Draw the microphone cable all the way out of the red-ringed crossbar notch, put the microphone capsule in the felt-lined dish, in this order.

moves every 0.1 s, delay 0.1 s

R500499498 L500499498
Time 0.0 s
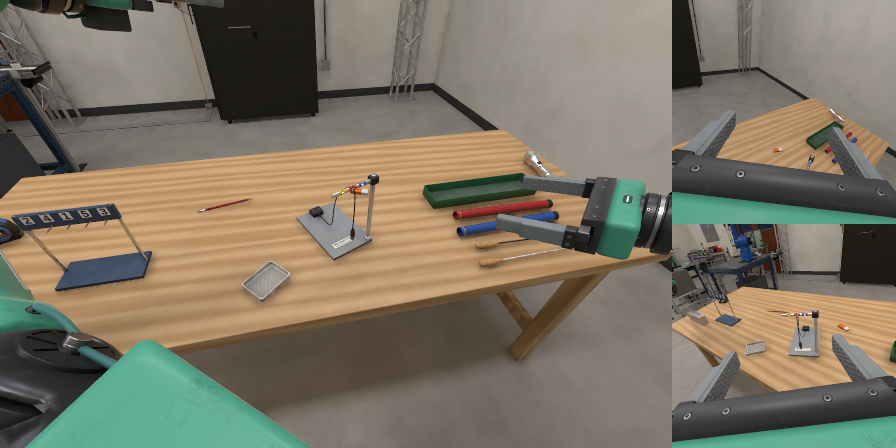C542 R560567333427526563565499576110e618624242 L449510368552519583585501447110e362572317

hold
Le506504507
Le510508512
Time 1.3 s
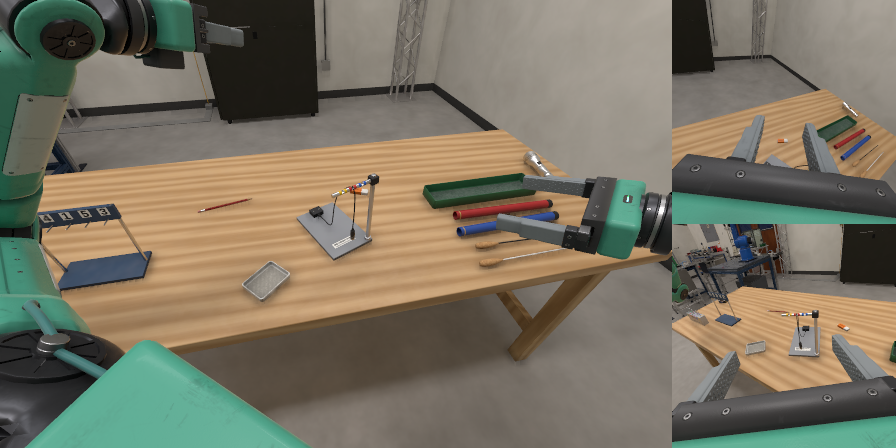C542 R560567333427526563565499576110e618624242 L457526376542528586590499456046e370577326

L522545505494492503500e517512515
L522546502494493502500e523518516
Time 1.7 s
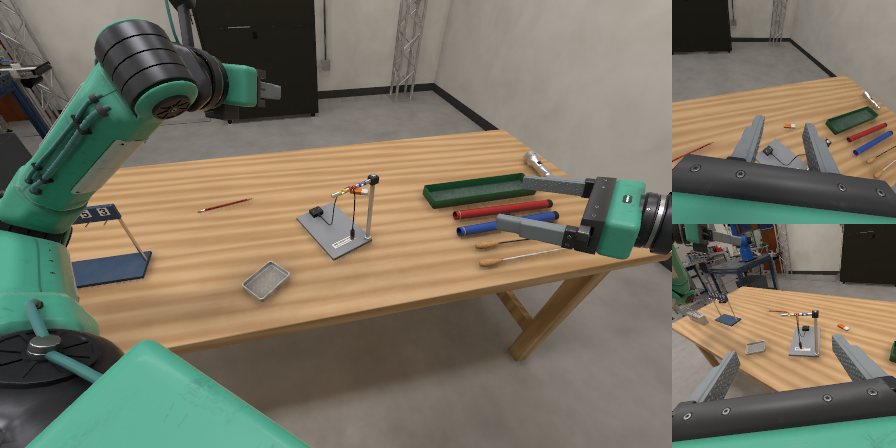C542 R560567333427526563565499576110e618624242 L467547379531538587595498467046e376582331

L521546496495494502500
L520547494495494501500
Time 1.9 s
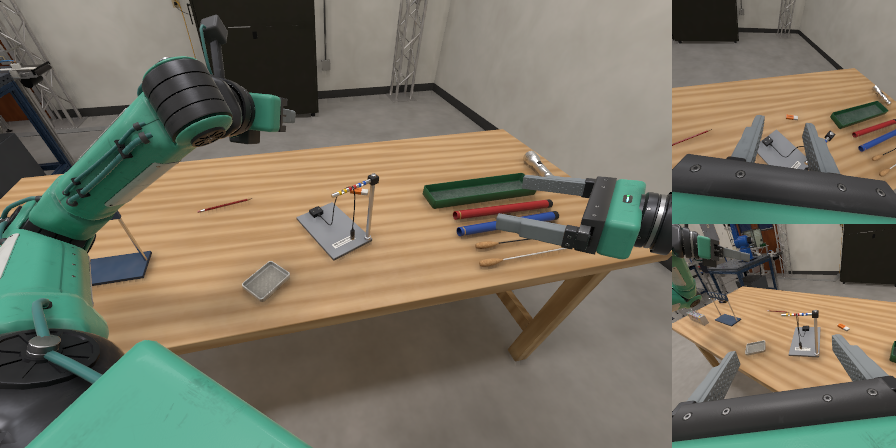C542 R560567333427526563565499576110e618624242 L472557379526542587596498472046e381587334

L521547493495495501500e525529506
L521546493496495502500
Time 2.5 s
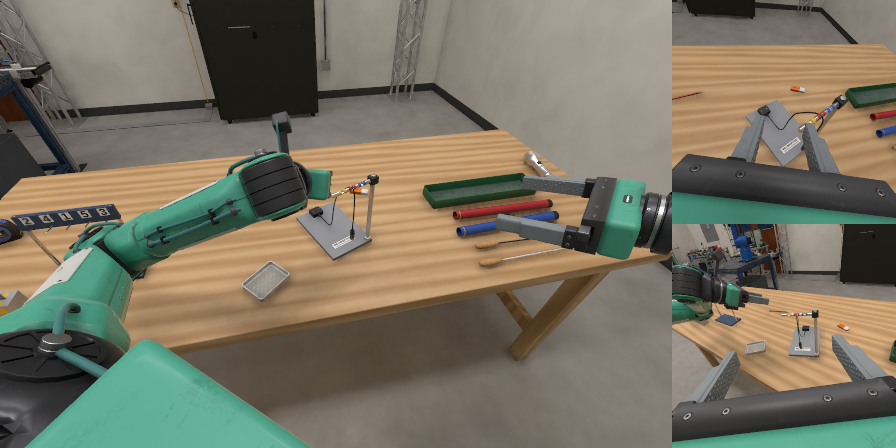C542 R560567333427526563565499576110e618624241 L485589376515551585599499484046e395604336

L521546499498498501500e518527493
L522545501498498500500
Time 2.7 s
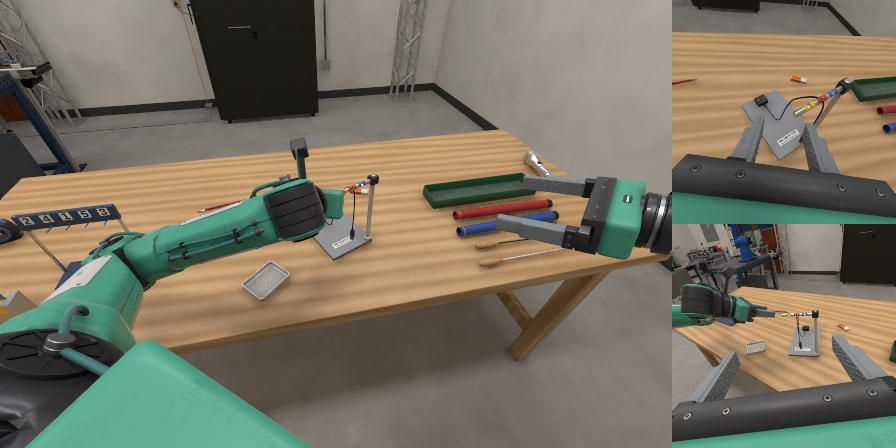C542 R560567333427526563565499576110e618624242 L490600376512553584599500486046e399609335

L523545504498498500500
L521542506e518525489
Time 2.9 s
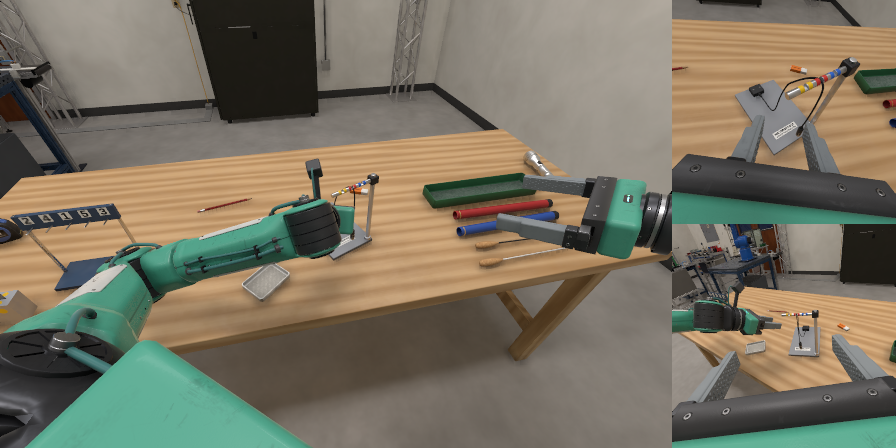C542 R560567333427526563565499576110e618623242 L495610376510554583599500488046e403615334

L518536506499500500500e516522489
L514528506499500500500e512514493
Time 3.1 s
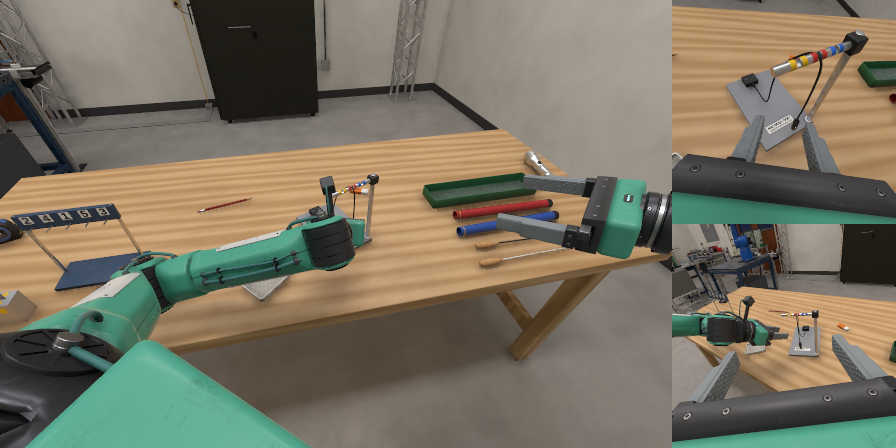C542 R560567333427526563565499576110e618623242 L499619378509555583599500489046e407620331

L511520506
L508513504500500500500
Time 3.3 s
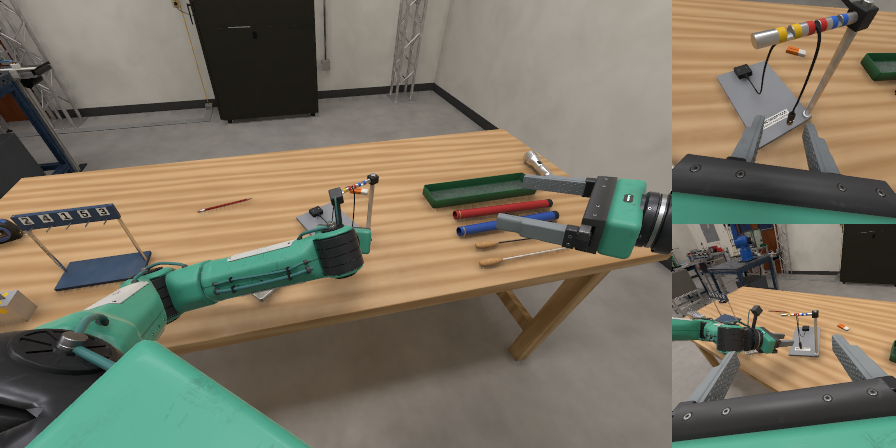C542 R560567332427526563565499576110e618623242 L503626379509556582599500489046e410624330

L503505501
hold
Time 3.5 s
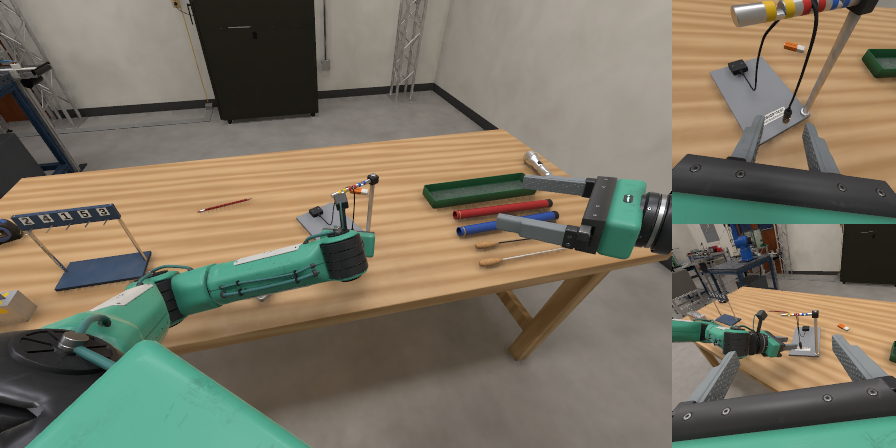C542 R560567332427526563565499576110e618624242 L505630381509556582599500490046e411625329

hold
hold
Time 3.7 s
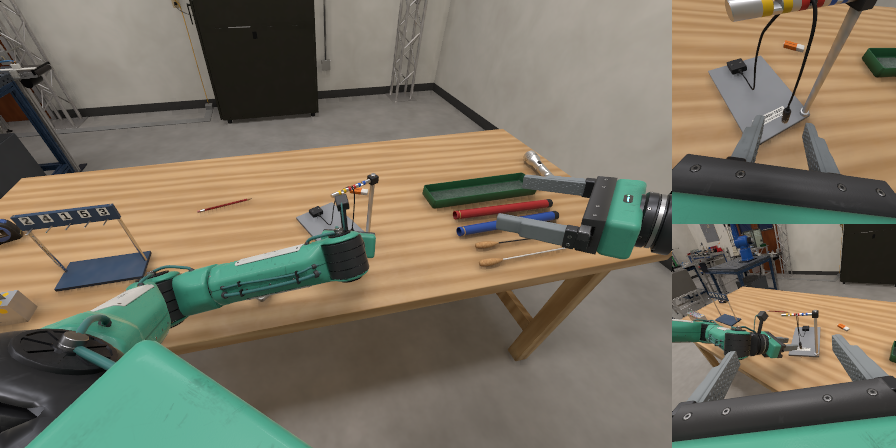C542 R560567332426526563565499576110e618624242 L505630381509556582599500489046e411625329

hold
L500498499
hold
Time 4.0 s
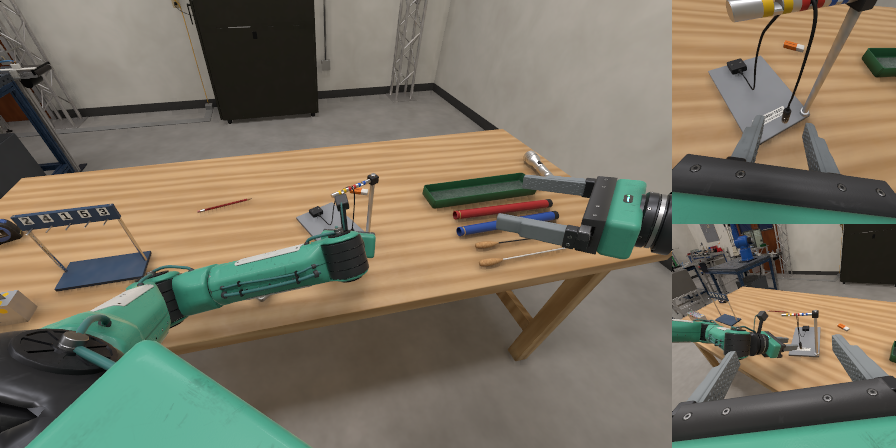C542 R560567332427526563565499576110e618624242 L505630381509556582599500489046e411625329

hold
hold
L502504508
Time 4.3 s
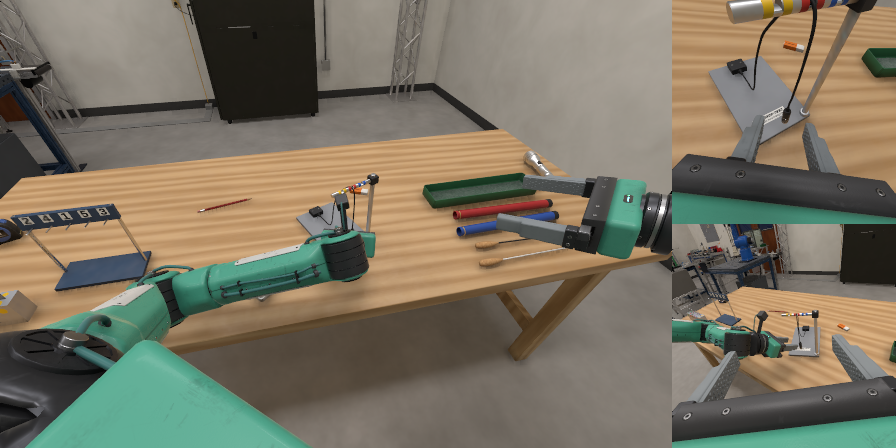C542 R560567332426526563565499576110e618624242 L505629381509556582599500489046e411625329

L503510517
L504512520
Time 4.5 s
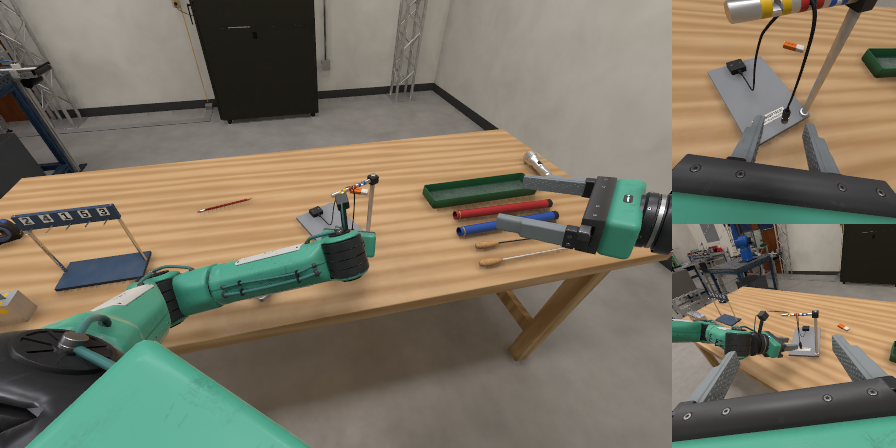C542 R560567333427526563565499576110e618624242 L505630382509556582599500489046e411625330

L504511519
L503508515
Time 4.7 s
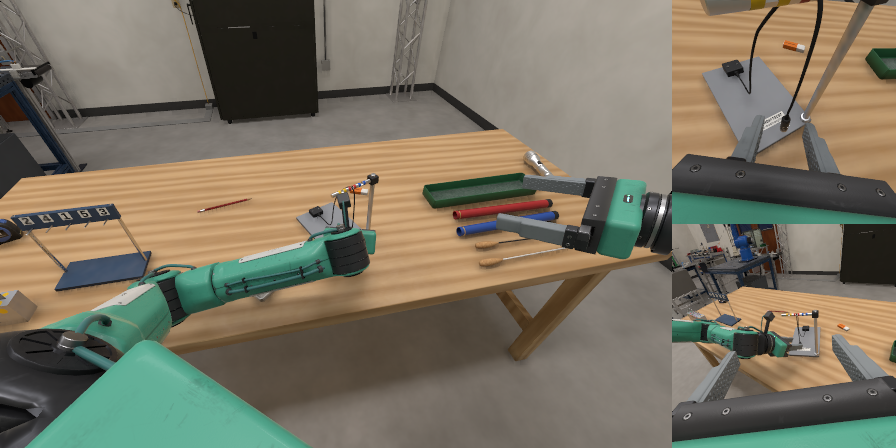C542 R560567333427526563565499576110e618624242 L506633387509556582599500489046e412625330

L502505510
L501502504
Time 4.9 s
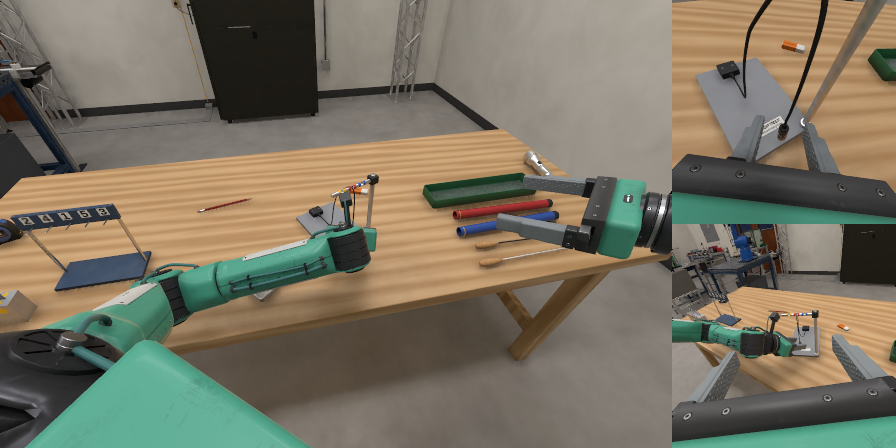C542 R560567332427526563565499576110e618624242 L507635391509556582599500490046e413625330

hold
L499499499500499500500
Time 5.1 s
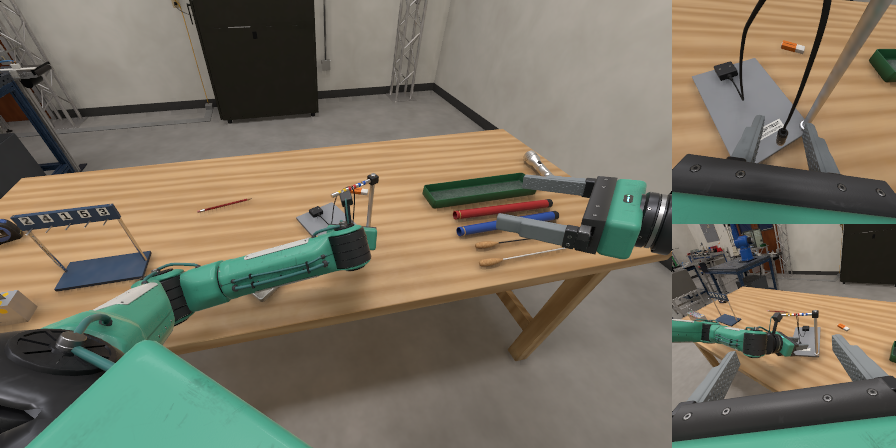C542 R560567332427526563565499576110e618624242 L507636392509556582599500489046e413625330

hold
hold
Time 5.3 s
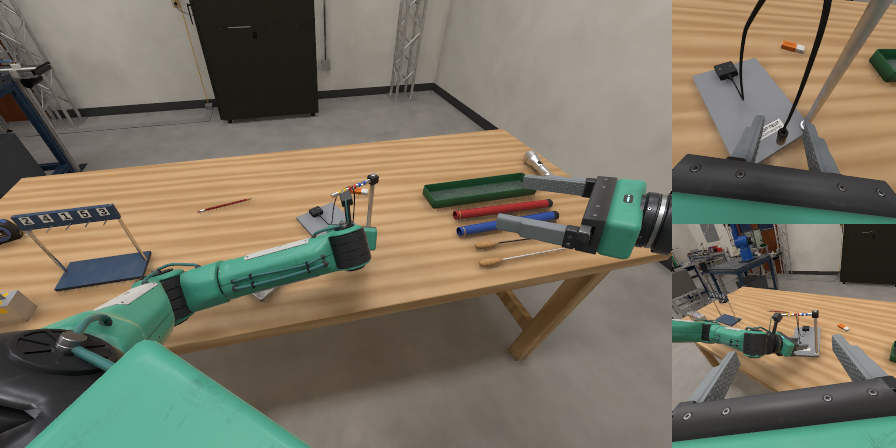C542 R560567332427526563565499576110e618624242 L507636392508556582599500490046e413625330

L500499499500500500462
hold
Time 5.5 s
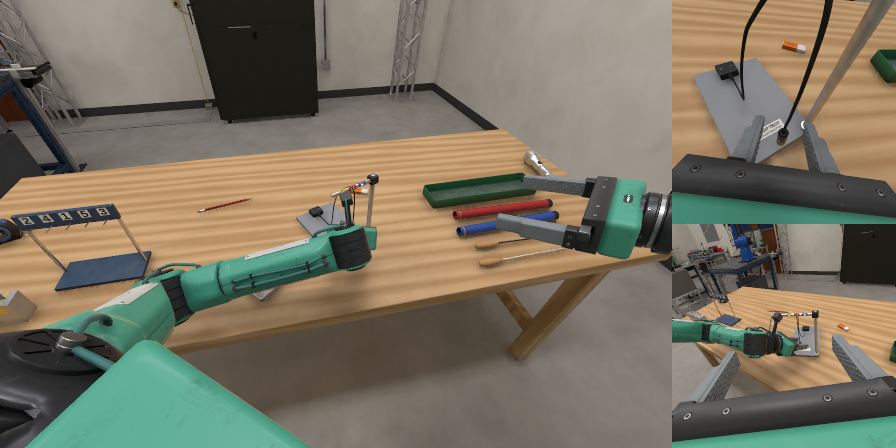C542 R560567332427526563565499576110e618624242 L507636392508556582600500490046e413625330

hold
hold
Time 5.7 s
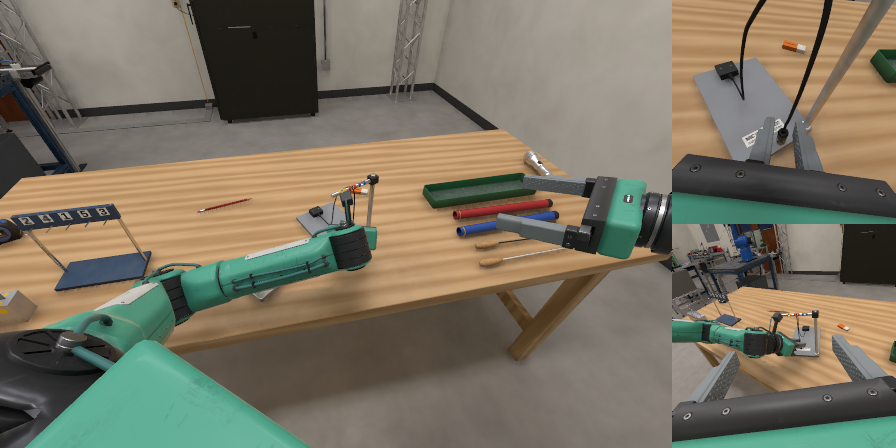C542 R560567332427526563565499576110e618624242 L507636392508556582600500490011e413625330

L500497498
L500489492500500500496
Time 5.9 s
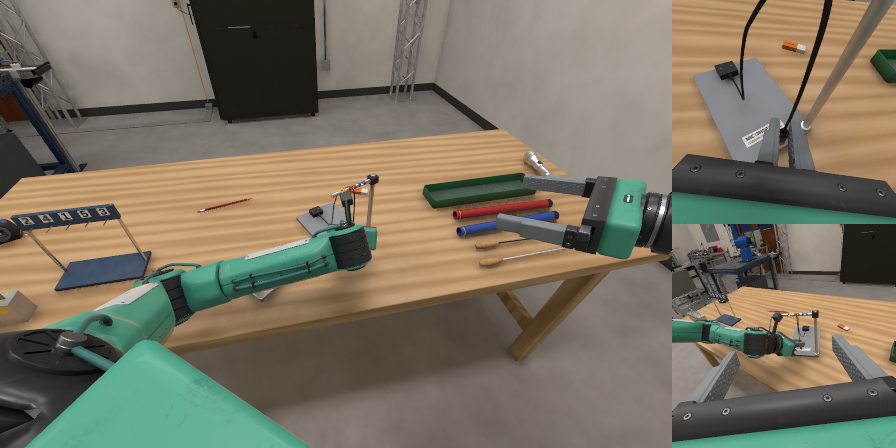C542 R560567332427526563565499576110e618624242 L507636392508556582600500490011e413625330

L500480485499500500504
L499469478498500500500
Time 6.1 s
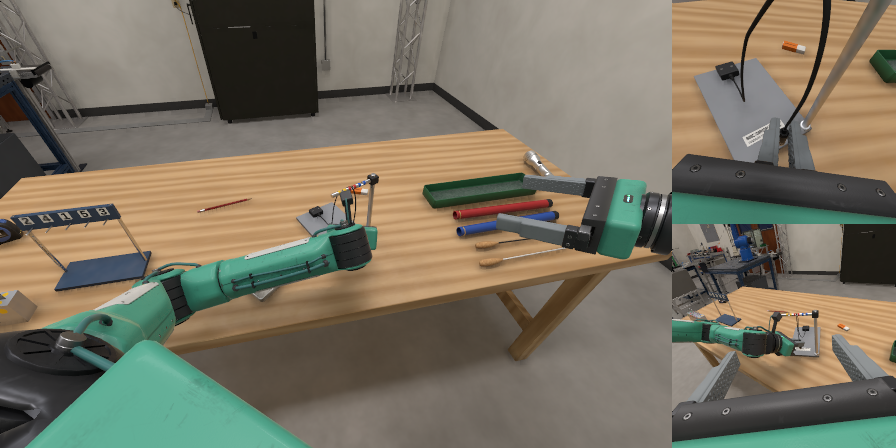C542 R560567332427526563565499576110e618624241 L507634391508556582600500490011e413625330

L499461474498500500500
L497456477497500500500
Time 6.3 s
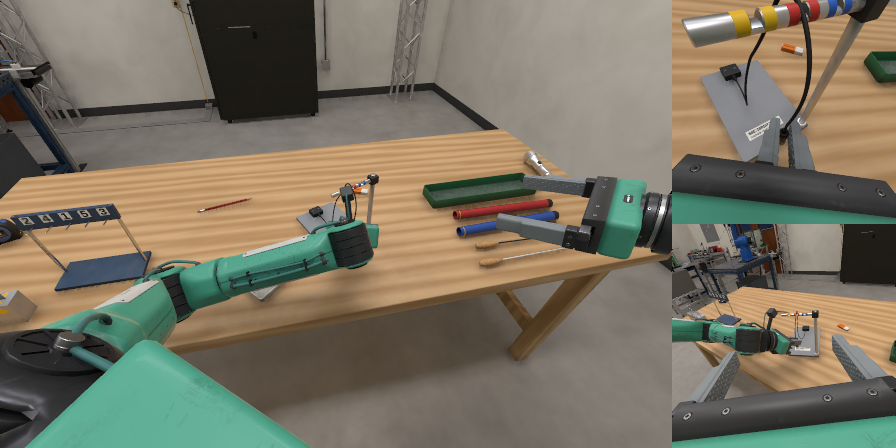C542 R560567332426526563565499576110e618624242 L507628386508557581599500490011e414624332

L495454482496500501500
L492452488495500501500
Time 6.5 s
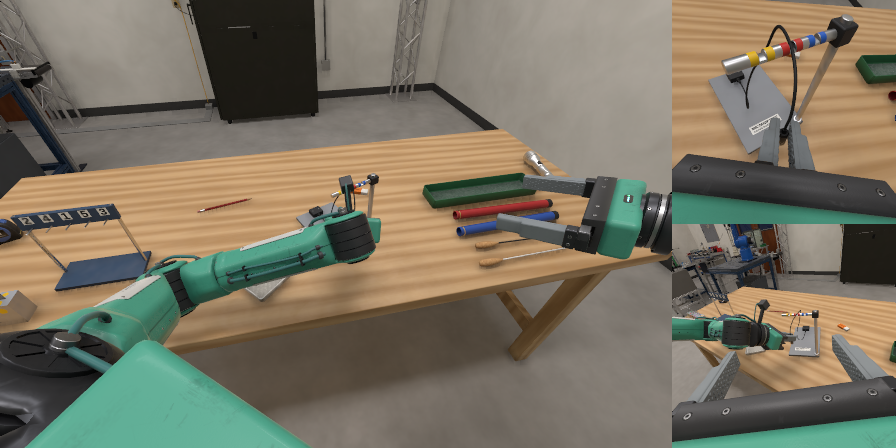C542 R560567332426526563565499576110e618624242 L507619381509559580599500490011e416622334

L489452494495500501500e513484515
L485453497495500500500
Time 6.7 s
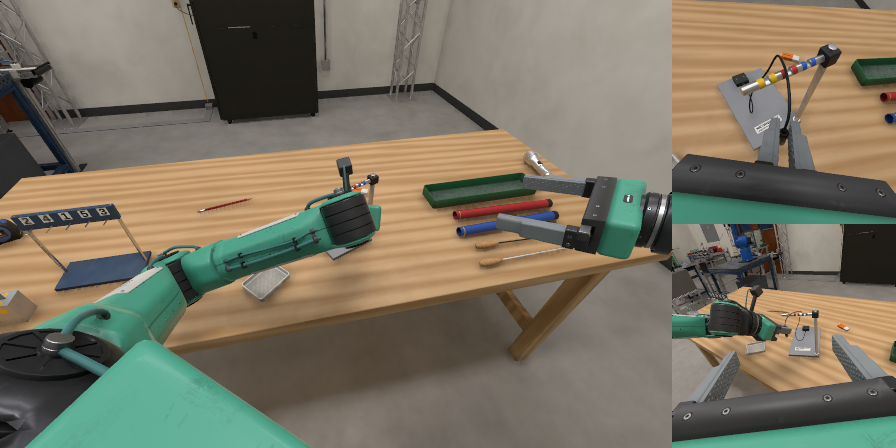C542 R560567332426526563565499576110e618624242 L505609378508562578599500489011e418618338

L481455499495500500500e497470518
L478461500497499501500e483458520
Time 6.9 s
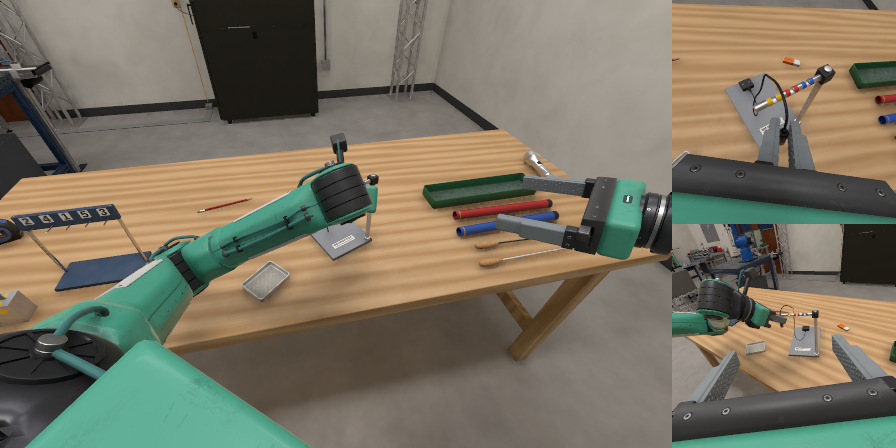C542 R560567332426526563565499576110e618624241 L502599378508565576599500489011e420615340

L480470501498499501500e478459515
L488483500498500500500e486476507
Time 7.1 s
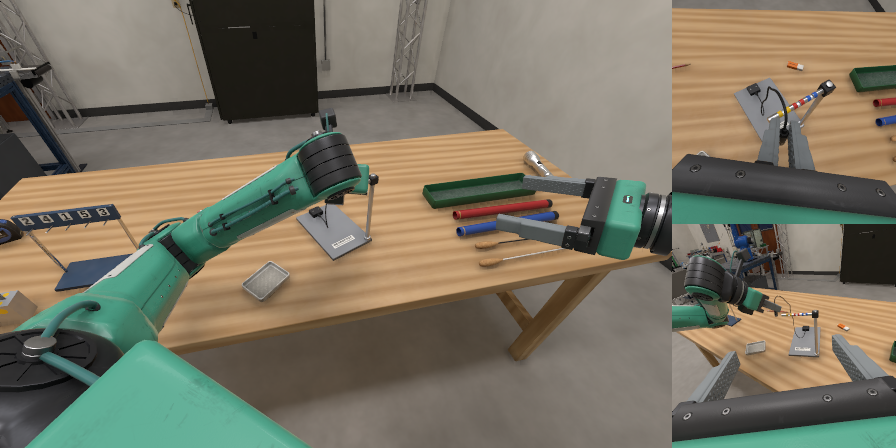C542 R560567332426526563565499576110e618624241 L497590378508567574599500490011e417606345

L496493499
hold
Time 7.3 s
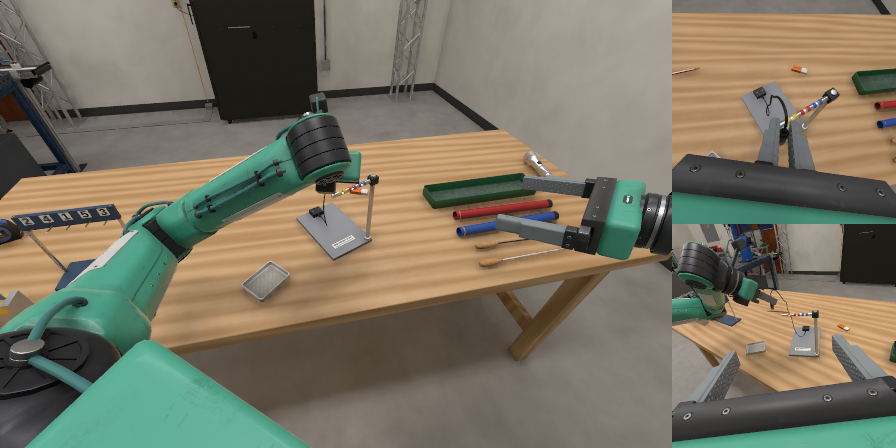C542 R560567332427526563565499576110e618624241 L494586378508568573599500490011e413600347

hold
hold
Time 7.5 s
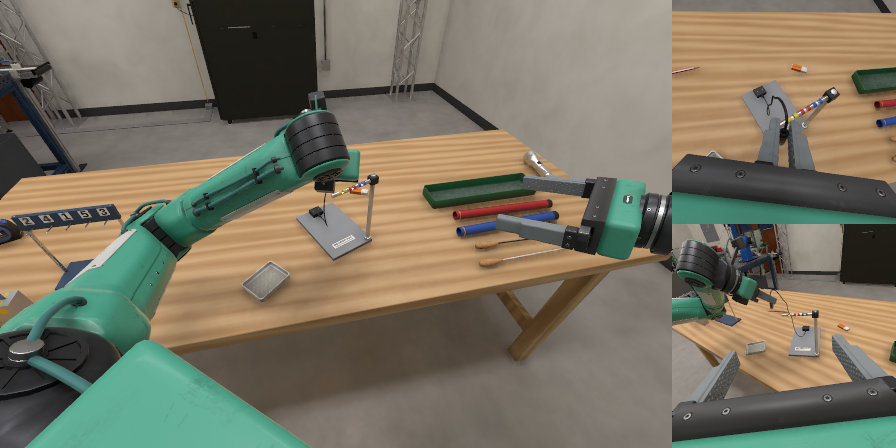C542 R560567332427526563565499576110e618624241 L494586378508568573599500490011e413599347

L489502495500499500500e486495497
L478507492499498500500e469487494
